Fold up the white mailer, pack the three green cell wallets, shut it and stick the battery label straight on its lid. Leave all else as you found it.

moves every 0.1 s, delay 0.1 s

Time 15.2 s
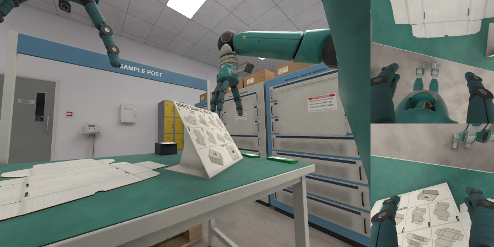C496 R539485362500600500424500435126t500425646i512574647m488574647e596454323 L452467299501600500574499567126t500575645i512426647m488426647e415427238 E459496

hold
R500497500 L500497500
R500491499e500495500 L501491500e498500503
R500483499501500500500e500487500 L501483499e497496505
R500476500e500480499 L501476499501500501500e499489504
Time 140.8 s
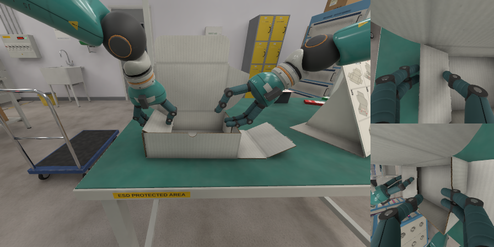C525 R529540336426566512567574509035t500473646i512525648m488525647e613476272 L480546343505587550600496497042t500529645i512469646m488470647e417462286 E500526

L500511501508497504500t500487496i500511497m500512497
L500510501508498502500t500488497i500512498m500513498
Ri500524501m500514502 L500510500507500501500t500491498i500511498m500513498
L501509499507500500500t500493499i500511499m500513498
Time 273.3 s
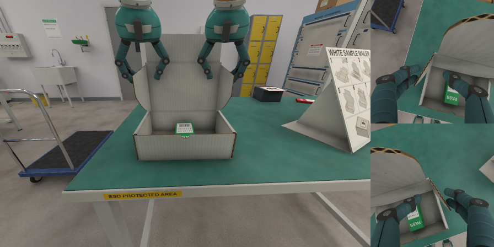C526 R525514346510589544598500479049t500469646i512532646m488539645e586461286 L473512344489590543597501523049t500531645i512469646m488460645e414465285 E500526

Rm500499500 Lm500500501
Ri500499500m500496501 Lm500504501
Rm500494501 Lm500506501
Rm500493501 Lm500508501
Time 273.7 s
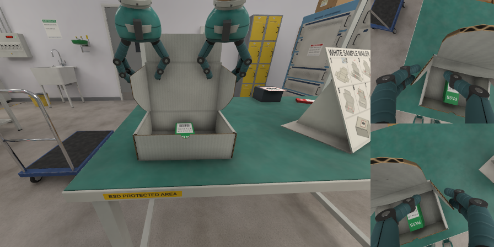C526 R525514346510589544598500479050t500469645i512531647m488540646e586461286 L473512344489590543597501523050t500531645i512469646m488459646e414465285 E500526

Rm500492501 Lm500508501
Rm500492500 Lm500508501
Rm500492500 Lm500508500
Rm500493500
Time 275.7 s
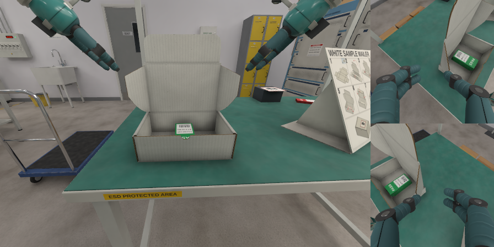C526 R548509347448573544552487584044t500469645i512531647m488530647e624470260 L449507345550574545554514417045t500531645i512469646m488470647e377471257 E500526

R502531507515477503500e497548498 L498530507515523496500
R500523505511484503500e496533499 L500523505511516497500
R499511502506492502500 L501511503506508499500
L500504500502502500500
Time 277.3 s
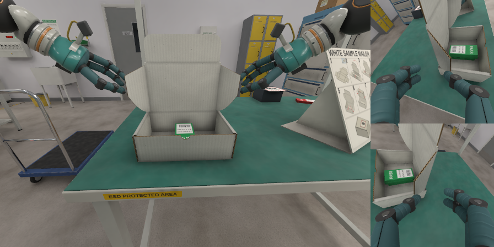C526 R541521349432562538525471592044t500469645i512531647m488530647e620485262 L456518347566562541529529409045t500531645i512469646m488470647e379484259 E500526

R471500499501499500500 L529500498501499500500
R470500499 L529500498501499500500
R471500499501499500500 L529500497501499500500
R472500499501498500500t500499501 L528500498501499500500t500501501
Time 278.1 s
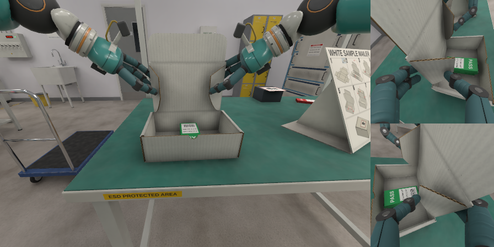C526 R521521348430561537522469593045t500468646i512531647m488530647e612486270 L476519345565561544531531410046t500532646i512469646m488470647e386484266 E500526

R499500500 L500500500i500501500
hold
Rt500501500m500496500 Lt500495500i500504500m500504500
Rm500495500 Lt500494500i500505500m500505500
R499499501m500495500 L501500501i500499500m500505500
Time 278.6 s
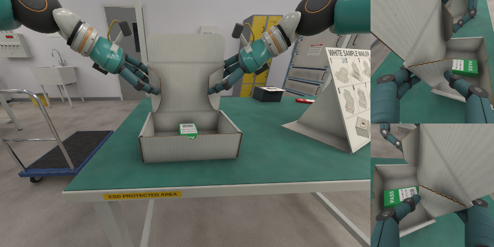C526 R521521348430561537522469593044t500468646i512531647m488528647e612486270 L476519345565561544531531410042t500530646i512470647m488471647e386484266 E500526

R498499502t500507498i500496499m500497499 L501500503t500493499i500499500m500499500
R498499503t500518495i500488497m500490497 L502499503t500493499m500499500
R498499503t500527491i500481495m500483495 L502499503
R498498503t500523491i500481495m500480494 L502498504t500494500
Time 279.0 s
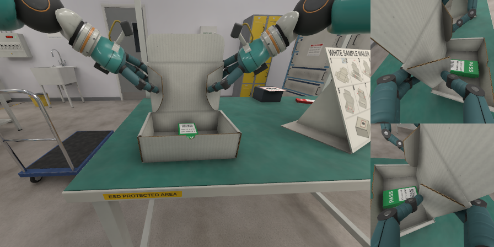C526 R520520349430561537522469593023t500482642i512523645m488522645e611486271 L477518346565561544531531410037t500524646i512469647m488471647e387485267 E500526

R498498503t500518493i500481494m500479493 L501499504t500495500
R498499503t500511497i500484496m500483495 L501499503t500495500
R498499503t500507500i500489498m500489498 L501499503t500494500
R499499502t500509497i500488497m500488496 L502498503t500494500
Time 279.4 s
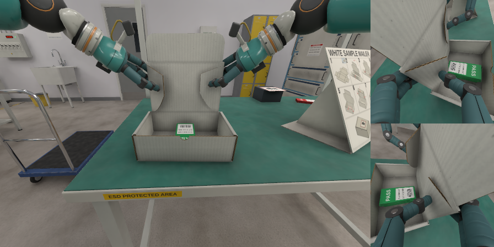C526 R519520350430561537522469593003t500491640i512512643m488510643e609486272 L477518348565561544531531410033t500520646i512469647m488470647e388485268 E500526

R499499502t500510496 L502499503t500495498i500503499m500504499
R499499503t500512496i500487495m500487495 L501499503t500495497i500505499m500506498
Rt500507499i500491497m500491497 Lt500495497i500506499m500508498
R498499502 L501499502t500495498i500506499m500507499
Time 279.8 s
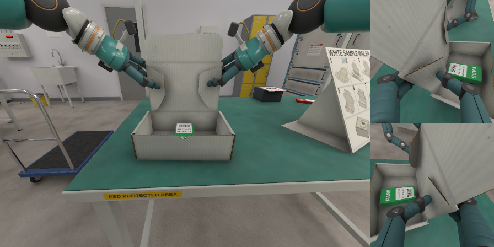C526 R519519351430561537521469593003t500491642i512512645m488510645e609486273 L477517349565561544531531410026t500515644i512472646m488473646e389485268 E500526

Ri500490496m500490495 Lt500495499
Rt500510496i500487495m500486494 Li500504499m500505499
Rt500513495i500485494m500484493 Lt500494498i500504499m500506499
Rt500509497i500488496m500487495 Lt500494498i500505500m500507499
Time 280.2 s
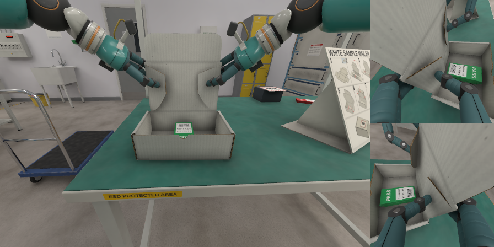C526 R519519352430562537521469593002t500491643i512511645m488510645e608486273 L478517349565561544532531410021t500513644i512475645m488476646e389485269 E500526

Rt500513495i500486494m500485493 Lt500493497i500506499
Rt500515492i500484492m500483491 Lt500493498i500507499m500508498
Rt500516492i500483492m500482491 Lt500493498i500507499m500509498
Rt500512494i500486493m500485492 Lt500493498i500508498m500509498
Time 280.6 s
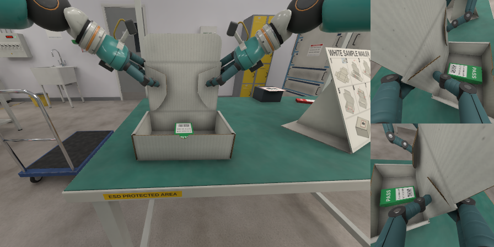C526 R519519352430562537521469593002t500491643i512511645m488510645e608486273 L478517349565561544532531410013t500508643i512479645m488479646e389485269 E500526

Rt500510496i500488494m500486493 Lt500492497i500508498m500509498
Rt500512494i500486493m500484492 Lt500492497i500508498m500510498
Rt500515493i500484492m500482491 Lt500492497i500508498m500509497
Rt500516492m500481490 Lt500492497i500509498m500510497
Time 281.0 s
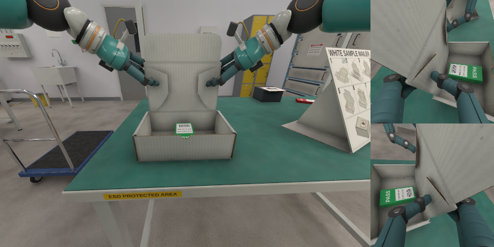C526 R519519352430562537521469593002t500491643i512511645m488510645e608486273 L478517349565561544532531410004t500504642i512483645m488484645e389485269 E500526

Lt500491497i500509498m500510497
Ri500484492 Lt500491496i500510497m500511497
Lt500489495i500511496m500512496
Lt500488494i500512495m500513495
Li500513495m500514495
Lt500487494i500514495m500515495
Lt500486493m500515494
R500500498499500499500 L501501497499501502500i500515494m500516493
R501500494497498497500 L500502493497503503500t500485492i500516494m500517493
R501502490498497496500 L500503489498504504500t500484491i500517493m500518492
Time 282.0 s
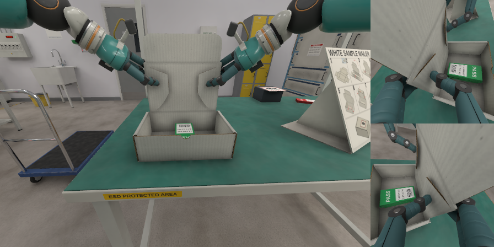C526 R519520351431563536520470593002t500491643i512510645m488510645e608485273 L478517349565563543530531410002t500503643i512484645m488484646e389484269 E500526

R501504487502497495500 L500505487501504505500
R501506484504496495500 L500507484503504506500t500482490i500517493m500519492
R501508482505496494500 L500509482504505506500
R501510482506496493500 L500511482505504507500
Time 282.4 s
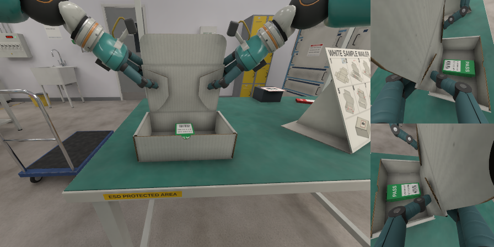C526 R519521345433566534512465593002t500491643i512508644m488510645e611484271 L478519343563566540522535409002t500504644i512486644m488484646e387483267 E500526

R501512482506497492500t500516492i500488495m500480489 L500513482506503508500t500481489i500514495m500520492e494495495
R501514484506498493500 L501514483505503508500
R501515486506499493500i500490496 L500514485505502508500i500511496
R501514489504499494500 L500514489504501507500
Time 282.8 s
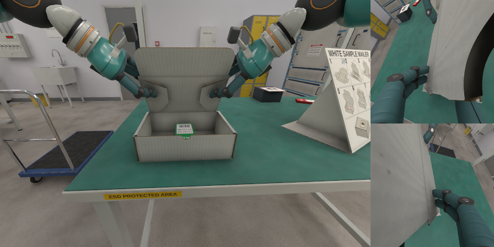C526 R519525338438569538504455589002t500489644i512506643m488511645e615484268 L478523335558569543512545411002t500505644i512489643m488484646e385482265 E500526

R501512492503500495500t500518491i500493497m500479489 L500511492503500505500
R501509496 L500508495501499503500t500479487i500508498m500520491
R501506498500501498500
Rt500519490i500494499
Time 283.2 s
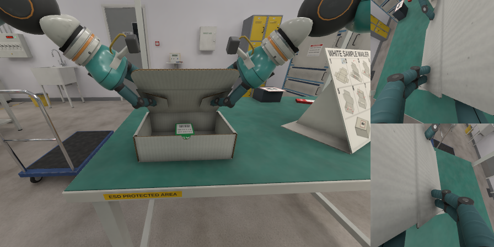C526 R520528335441570541501450586002t500489645i512505642m488511645e615484268 L478526332553570547509550414002t500506645i512489643m488484646e384482265 E500526

hold
Ri500495498m500480489 Lm500520492
R502504501496501500500t500509496i500497499m500490496 L499501501498500499500t500490495i500504499m500510497
R504503502494500501500t500499500i500500499m500500501 L499499503497500498500t500501500i500500501m500500501
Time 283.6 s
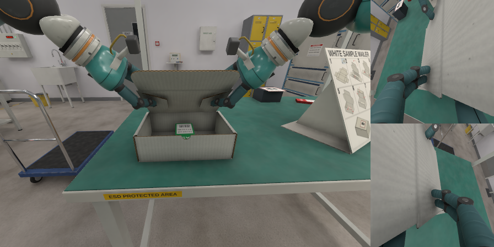C526 R520528335442570541500449586002t500489644i512506642m488511645e615484268 L478526332554570546509550414002t500506645i512489643m488484646e384482265 E500526

R505501504494501502500t500498500i500501500m500501500 L498496505496499497500t500502500i500498500m500499500
R505497506494502504500t500497500i500503500m500502500 L497493506496498496500t500502499i500496500m500497500
R505493507494502505500t500497499i500504500m500503499 L496491507495498495500t500502499i500495500m500496500
R506492508494502505500t500492500i500511502m500508500e500495501 L495490508495498494500t500512499i500489502m500491500
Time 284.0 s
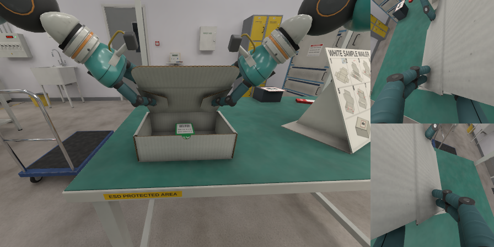C526 R521527336439570536503456590011t500484645i512509643m488515646e615483268 L478524334557570543512545411010t500510646i512487643m488481646e384481265 E500526

R507492508495502505500t500483500i500522503m500516500 L493491508496498494500t500524499i500477503m500481500
R509493508496502504500t500482500i500524503m500518500 L491493507496498495500t500535498i500465502m500472499
R512496507496502504500t500484499m500515499 L488495506497498496500t500532498i500472501m500477500
R515497507496502504500t500496500i500504501m500505500 L484497506497498497500t500514500i500487500m500489500
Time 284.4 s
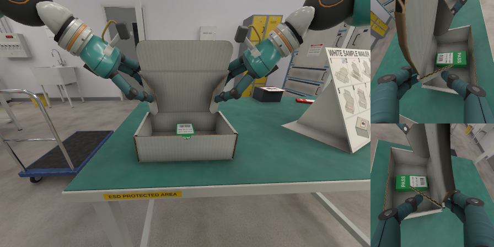C526 R524523340435569533508463593046t500467645i512531646m488531646e616482267 L474521337561568541518538409062t500538645i512460647m488459647e383480263 E500526

R520498506497501503500t500503500i500498500m500498500 L479499504497498497500t500502501i500499500m500500501
R525498505498501502500i500496500m500495501 L473499503t500496501i500505500m500504500
R531500503498501501500 L469499501499499498500
R534499503499501501500 L466500500499499498500
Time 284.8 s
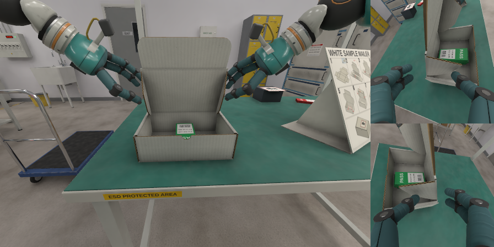C526 R533523342433568532512467594047t500467645i512532647m488532646e620482264 L464520338563567540521534409073t500545645i512455646m488455647e378480258 E500526

R536500508499501501500 L472496502495493499500m500501500
R535500516499501501500 L484487506488484500500
R528502519494509501500 L493478510483476500500
R516505517487521501500 L494475512479471500500e510473515
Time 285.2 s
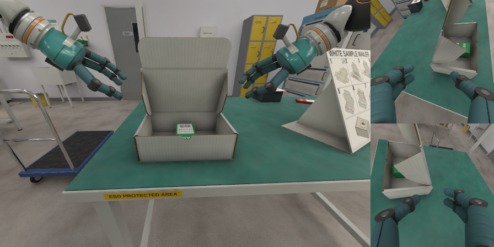C526 R549522347433567532515470594045t500468645i512531647m488530647e622483261 L454516340557571542537523410071t500545645i512456646m488456647e377474257 E500526

R503505513482528501500 L492472513478468500500
R495506509481531502500 L492471514477467500500
R491506507480532502500 L494471514477466500500
R490506506480532502500 L497472514477466500500
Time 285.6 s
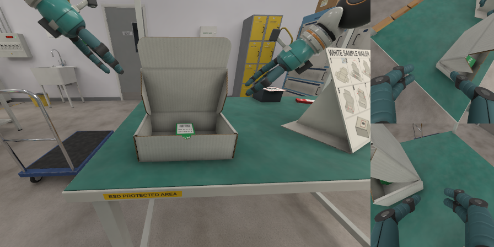C526 R550525352446575538553495585045t500468645i512531647m488530647e618478266 L451504345539584539575496434071t500545645i512456646m488457647e384463266 E500526

R490506506480532502500e483486517 L510470513478467500500
R490506506480532502500 L528470512478469500500
R491505507481531502500 L545471509481472500500
R492507506481530502500 L555476507484476501500
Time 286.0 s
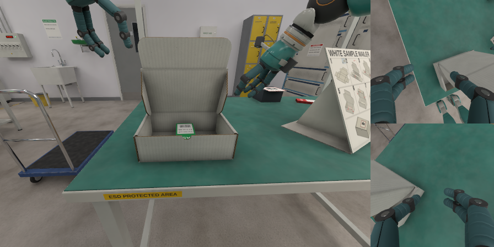C526 R546528355462585536585517550045t500468645i512531647m488530647e610473273 L458491350524594524596480480071t500545645i512456646m488457647e405454280 E500526

R492505505484525501500 L558483503489484501500
R494503504488519501500 L559492500494492500500
R496502502493512501500 L557499498498497500500
R498500501497505500500 L557500497
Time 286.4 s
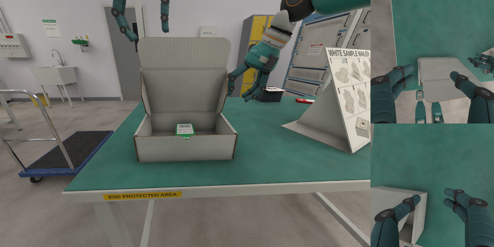C526 R543530357471592528595526515045t500468645i512531647m488530647e603472279 L483485351520597514598479503071t500545645i512456646m488457647e429449287 E500526

L550501497501500500500
L540502498
L524501499
L510500499
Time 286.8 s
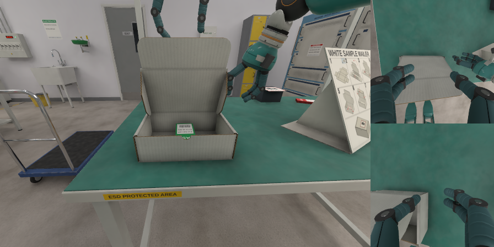C526 R543530357472592527596526512045t500468645i512531647m488530647e602472279 L502486350520597515598480503071t500545645i512456646m488457647e443449288 E500526

L501500500
hold
hold
hold
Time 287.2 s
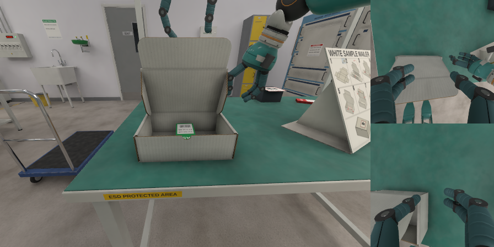C526 R543530357472592527596526512045t500468645i512531647m488530647e602472279 L503486350520597515598480503071t500545645i512456646m488457647e443449288 E500526

hold
R501500500
hold
hold
L501500498
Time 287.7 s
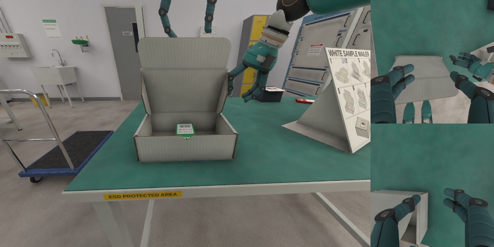C526 R543530357472592527596526512045t500468645i512531647m488530647e602472279 L503486350520597515598480503071t500545645i512456646m488457647e443449288 E500526

L503501489
L504503477
L503505470
R497500499 L502509467
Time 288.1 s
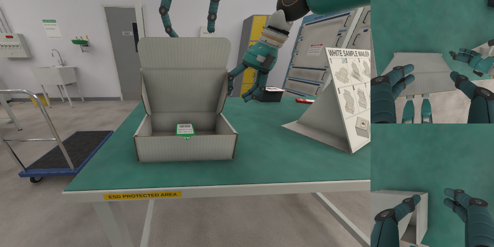C526 R543530357472592527596526512045t500468645i512531647m488530647e602472279 L505487342519597515598480503071t500545645i512456646m488457647e437449288 E500526

R486499499500498499500 L502515462498500499500
R472498499500496497500 L503522457
R459497499500495495500 L502528456497500500500
R451497499500495495500 L502534457497500500500e484511499
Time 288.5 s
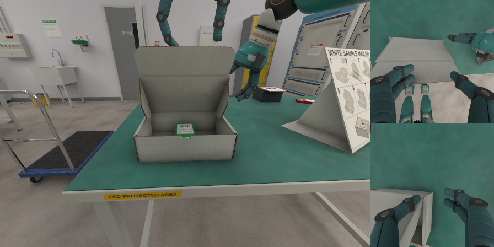C526 R533529356474593526596522517045t500468645i512531647m488530647e595471283 L506496324520597514598480503071t500545645i512456646m488457647e427453287 E500526

R447497499500494495500 L502540461496500500500
R448498498500494495500 L502543465
R451500496501494496500 L502545471497500499500
R455505494502496497500 L502545477497500499500
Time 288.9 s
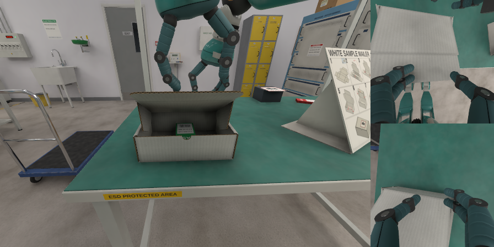C526 R511528355478595524595515526045t500468645i512531647m488530647e577470289 L507514309520597510598480504071t500545645i512456646m488457647e423461287 E500526

R462510492504498499500 L501543483497500499500
R470514492505499500500 L501538488497500500500
R481516493504500501500 L501529493498500500500
R490515496 L501520496
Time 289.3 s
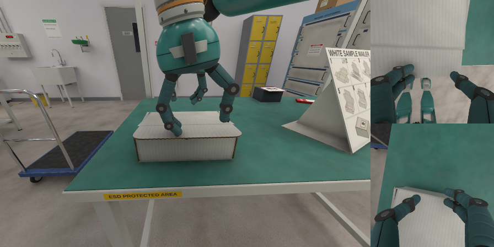C526 R497534352479593529595513528045t500468645i512531647m488530647e570473290 L507530304520598506598480505071t500545645i512456646m488457647e422470288 E500526

R496512498 L500510498
R499508499 L500503499
hold
hold
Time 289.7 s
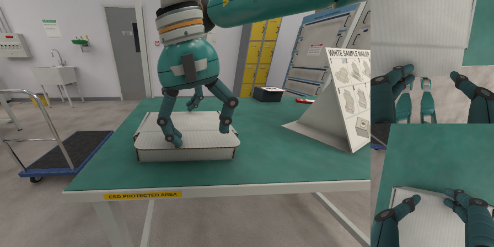C526 R496537351478593529595513528045t500468645i512531647m488530647e569475290 L507533303520598506598479505071t500545645i512456646m488457647e422471288 E500526

hold
R500502500
R500505500
R500507500
R500508500
R500508500
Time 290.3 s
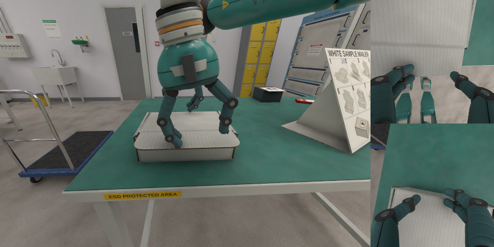C526 R496538352478593530595513528045t500468645i512531647m488529646e569475290 L507533303520598506598479505071t500545645i512456646m488457647e422472288 E500526

Rm500502501
hold
R499507499m500503502
Rm500504502
R499508499m500504503 L500503499
L500510496502501500500
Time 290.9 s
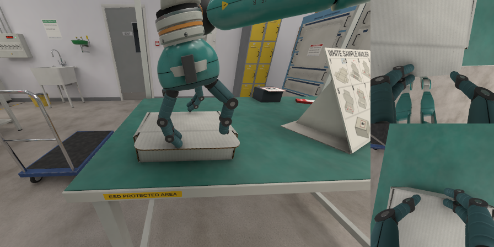C526 R497538352479593530595512529045t500468645i512531647m488529645e569475290 L507533303520598506598479505071t500545645i512456646m488457647e422472288 E500526

Rm500504503 L500516493
Rm500505503 L500517491502500500500
L500517491502500500500
L500519491502500500500i500499501
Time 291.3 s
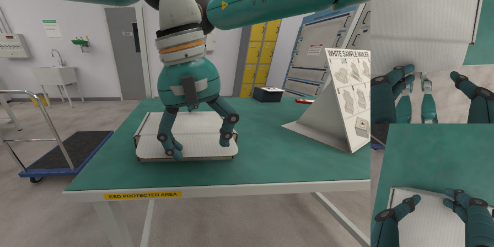C526 R496538352479593530595512528045t500468645i512531647m488529646e569475290 L507540300520598510598480504070t500545645i512458646m488457647e422475288 E500526

Rm500505503 L500521494502500499500
Rm500506503 L500521498502499499500i500497501
L500521500
L500519503501500499500i500496501
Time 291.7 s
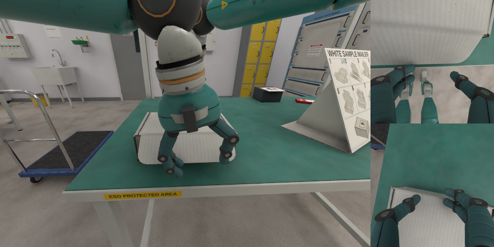C525 R496538352479593530595512529045t500468645i512531647m488530646e569475290 L507548297520597513598480504070t500545645i512458646m488457647e423480287 E500526

R500508500m500506503 L499513505
Rm500507503 L499507504
hold
hold
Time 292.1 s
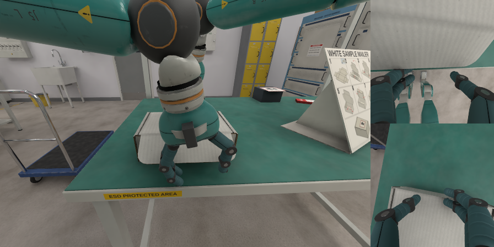C526 R496538352479593530595512529045t500468645i512531647m488530647e569475290 L507552298520597513598479504072t500545645i512455647m488457647e422483287 E500526

Rm500507502 L499499506500500501500e501495501
L498498509i500501500e501494501
L498496511499500499500e498495500
L499493512498501497500
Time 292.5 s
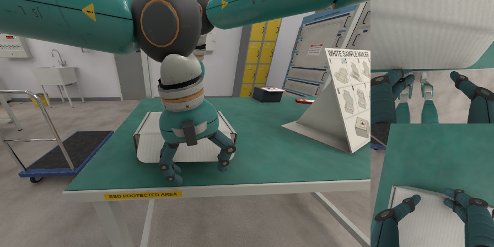C526 R496537352479593530595512529046t500468645i512531647m488531647e569475290 L507551299519597513598480505072t500545645i512454647m488457647e422481287 E500526

L499487514498502496500i500503500
Rm500505501 L499482516497502495500i500504500
L498479518496502494500i500505500
Rm500502501 L498480518497502492500
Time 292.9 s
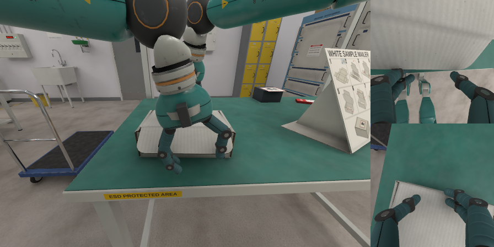C526 R496537353479593531595512529047t500468645i512531647m488534647e569475290 L506545303526596507596473506072t500545645i512454647m488457647e418479286 E500526

Rm500501501 L499486515499502494500i500506500
Li500506500
R500512496m500500501
R500511496 Li500505500
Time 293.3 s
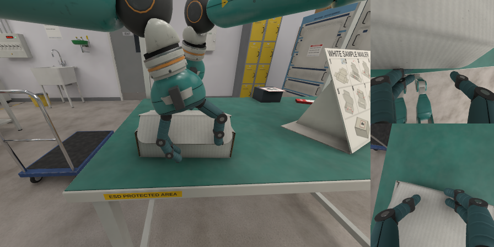C526 R496537353479593531595512529047t500468645i512531647m488533646e569474290 L506542305531595505595468506071t500545645i512456647m488457647e416479285 E500526

Rm500499502
R500510496 Li500506500
Rm500498502
L499497505501502500500
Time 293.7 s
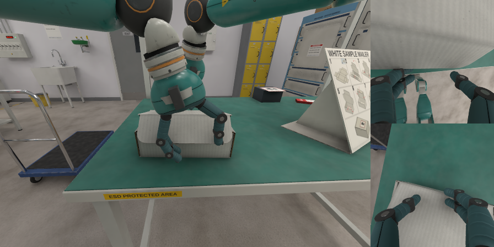C526 R497536352479593531595512529046t500468645i512531647m488533647e569474290 L506542305531595505595468506071t500545645i512456647m488457647e416479285 E500526

Rm500498501 L496497505502505500500
R499510497m500498501 L495497507502507500500
Rm500498501 L496498510
Rm500497501 L497494514499499496500
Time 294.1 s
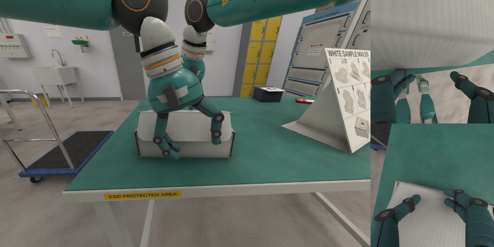C526 R497536352479593531595512529046t500468645i512531647m488532647e569474290 L504542307532595505595468501069t500545645i512461647m488457647e414478285 E500526

L497486519497488488500i500499499
L496483521496481485500i500498499
R498510496m500497501 L497488518495483493500i500497500
L500494514495490501500i500496500
